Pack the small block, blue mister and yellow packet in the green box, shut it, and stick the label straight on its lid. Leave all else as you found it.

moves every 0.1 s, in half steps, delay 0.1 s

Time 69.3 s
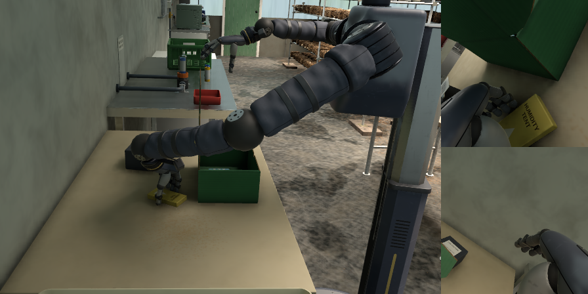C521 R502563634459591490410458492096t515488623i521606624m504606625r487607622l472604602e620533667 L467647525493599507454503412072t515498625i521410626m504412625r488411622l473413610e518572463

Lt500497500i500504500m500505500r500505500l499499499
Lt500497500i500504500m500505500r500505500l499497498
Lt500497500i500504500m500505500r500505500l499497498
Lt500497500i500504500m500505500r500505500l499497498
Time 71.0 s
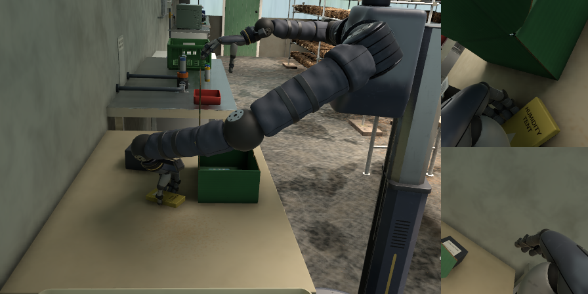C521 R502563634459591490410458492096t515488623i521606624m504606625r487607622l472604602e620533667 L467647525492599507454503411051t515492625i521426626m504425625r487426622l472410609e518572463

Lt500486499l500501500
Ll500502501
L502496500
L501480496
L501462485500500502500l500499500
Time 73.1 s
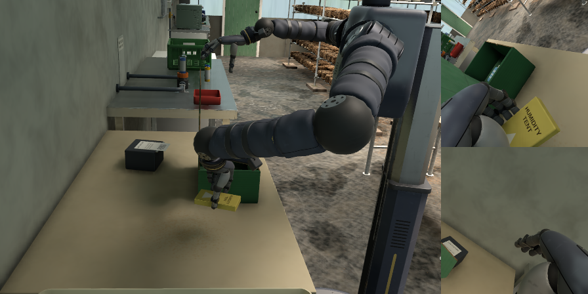C521 R502563634459591490410458492096t515488623i521606624m504606625r487607622l472604602e620534667 L506623480489599511468507406050t516492625i521427625m504426625r487428621l472412610e554547402

L535462593503488495500e475516517
L524470601501488496500e461534530
L515476607500488498500
L507480609498486498500t499485499r501501500l500498499
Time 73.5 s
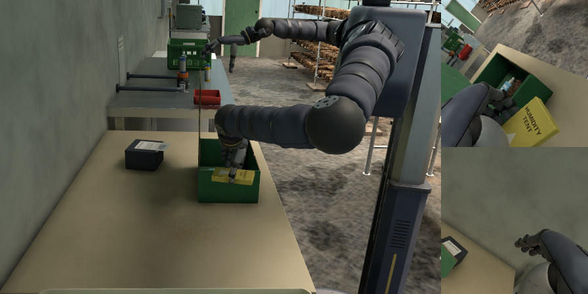C521 R502563634459591490410458492096t515488623i521606624m504606625r487607622l472604602e620533667 L517613501492599512476510403050t516492625i521427625m504426625r487428621l472412610e549550405

L501486610498486498500
L497490609498486498500
L493496609498486500500
L491500610496486501500
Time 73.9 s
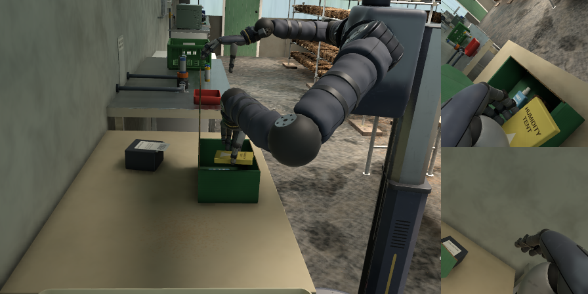C521 R502563634459591490410458492096t515488623i521606624m504606625r487607622l472604602e620533667 L517610525492599509486508401050t515492625i521427625m504426625r488427621l473413610e536562420

L489504608496486501500
L487510609496486501500
L486522605496488501500
L487534600498488502500
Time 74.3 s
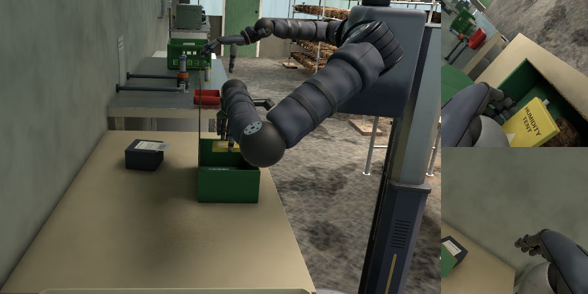C521 R502563634459591490410458492096t515488623i521606624m504606625r487607622l472604602e619533667 L515610545491599506495505400050t515492625i521427625m504426625r488427621l473413610e525572444

L488556584498490502500
L492580563498492502500
L495588536
L498586513e519524515
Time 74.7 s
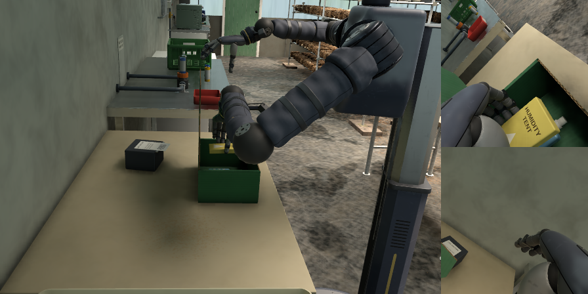C521 R502563634459591490410458492096t515488623i521606624m504606625r487607622l472604602e619533667 L512620566490599502503503400050t515492625i521427625m504426625r488427621l473413610e524580463

L500568500
L502546498500500500500t501486499i499508499
L500534498
L500528498
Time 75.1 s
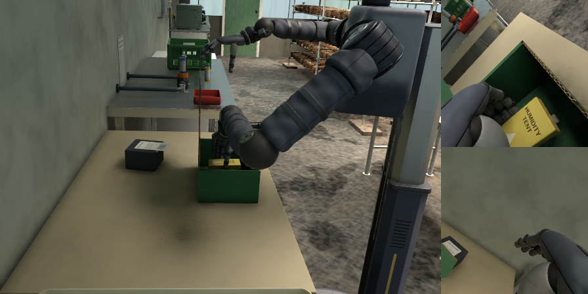C521 R502563634459591490410458492096t515488623i521606624m504606625r487607622l472604602e620533667 L511637569490599502504502400050t515492625i521426625m504426625r488427621l473413610e528584466

L500516498
hold
hold
R500478500500504502500 Lt500489499i500507499m500503499r500501500l500497499
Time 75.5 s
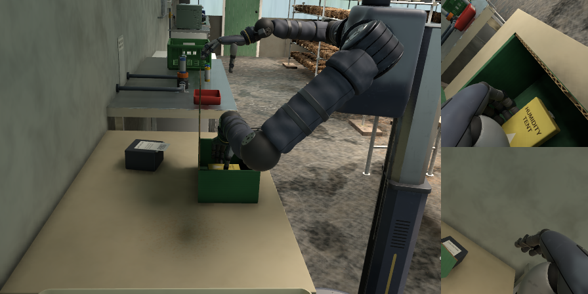C521 R502563634459591490410458492096t515488623i521606624m504606625r487607622l472604602e620533667 L511641569490599502504502400050t515492625i521426625m504426625r488427621l473413610e529585466

R498454500503506505500 L500498500t500496500i500502500m500501500l500499500
R500432498504508507500 L500484500t500501500i500499500m500499500r500499500
R502422498504510509500 L500464500t500502500i500498500m500498500r500498500l500498499
R504430499504510507500 L500444500t500503500i500497500m500497500r500496500l500497499
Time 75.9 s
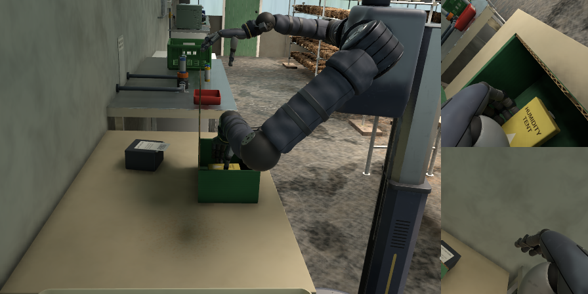C521 R502554634456589493411455495096t515488623i521606624m504606625r487607622l472604602e619532667 L511639569490599502504502400053t515493624i521425626m504426625r488427621l473413610e529585466

R504450499503506505500 L502428500t500504500i500496500m500496500r500495500l500496499
R502474500 L504412501500498500500t500507500i500487500m500487500r500485500l499492497
L510402500502498502500t500503500m500488500l499492497
L531410500505494505500t500499500l499496498
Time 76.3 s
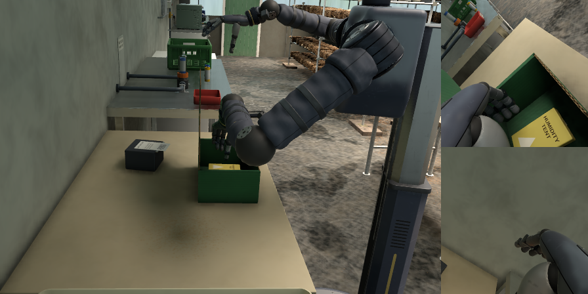C521 R502543634451587497413451498096t515488623i521606624m504606625r487607622l472604602e619532667 L512624569489599502505503400063t515498624i521419626m504420625r488420622l473409609e525581465

L551426500510490510500t500496500l499500500
L557448501510488510500l500503501
L549468498510490508500
L527486501505494505500l500502501
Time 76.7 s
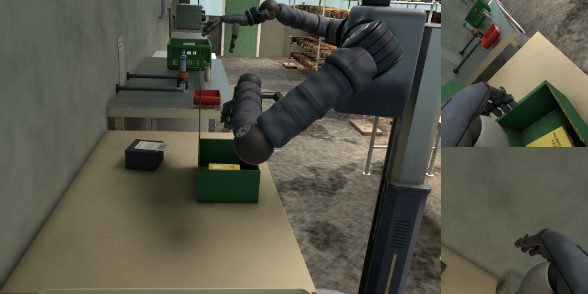C521 R502543634451587497413451498096t515488623i521606624m504606625r487607622l472604602e619532667 L521608569483598507511509401070t515496624i521411626m504411625r488411621l472406607e525581464

L508496500
hold
hold
hold
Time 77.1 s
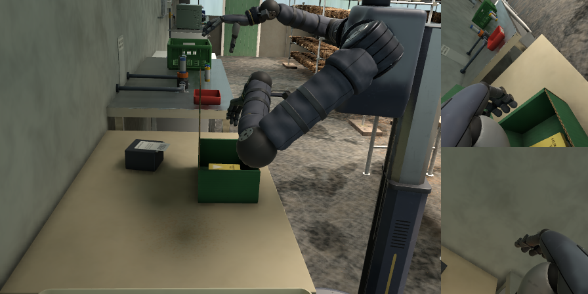C521 R502543635451587497413451498096t515488623i521606624m504606625r487607622l472604602e619532667 L524606570481598509514512402070t515496624i521411626m504411625r488411621l472408608e526582464

B500500504
B500500512
B500500522
B500500531
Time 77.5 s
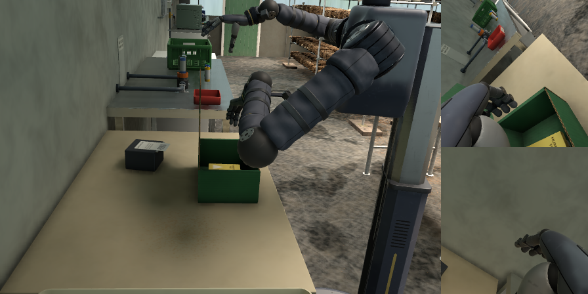C521 R501543633451587496413451497096t515488623i521606624m504606625r487607622l472604602e617531667 L524606568480598509515512402070t515496624i521411626m504411625r488411621l472408608e527582463

R497500496 B500500539
L499500496 B500500546
R500498498 B500500553
R500498498 B500500559
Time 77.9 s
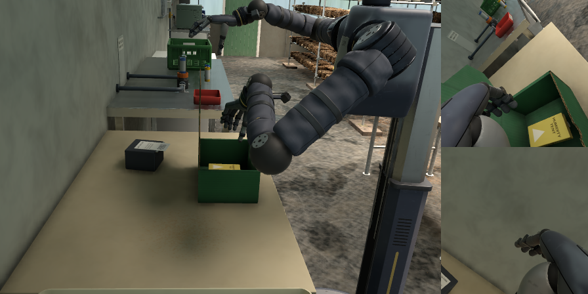C521 R489543619452587491414451487096t515488623i521606624m504606625r487607622l472604602e601532666 L519606557480598507526512404070t515496624i521411626m504411625r488411621l472408608e535582453

B500500565
B500500570
L500500498 B500500575
B500500578
